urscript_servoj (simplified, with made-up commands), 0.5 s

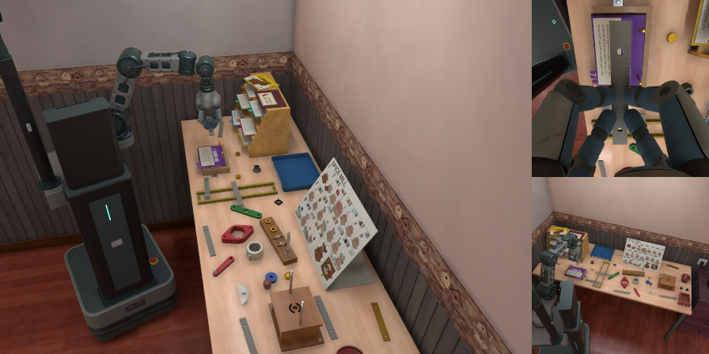R joints 103 15 16 85 1 79 35, -167 -507 225, 0 0 -100, -91 -42 0, 20, tips 0 -20 157, 19 0 158, 0 19 158, -20 0 158. Torso joints 552. Base. Camera -1662 163 1184, 67 -43 -61, -53 -85 1
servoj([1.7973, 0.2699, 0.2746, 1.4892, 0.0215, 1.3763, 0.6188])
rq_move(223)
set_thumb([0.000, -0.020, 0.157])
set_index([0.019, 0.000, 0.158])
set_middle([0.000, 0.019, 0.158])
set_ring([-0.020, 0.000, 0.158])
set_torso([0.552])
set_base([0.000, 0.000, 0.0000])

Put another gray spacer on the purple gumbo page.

servoj([1.7980, 0.2689, 0.2742, 1.4784, 0.0226, 1.3871, 0.6179])
rq_move(247)
set_thumb([0.000, -0.006, 0.150])
set_index([-0.005, 0.000, 0.144])
set_middle([0.000, -0.005, 0.144])
set_ring([0.005, 0.000, 0.145])
set_torso([0.500])
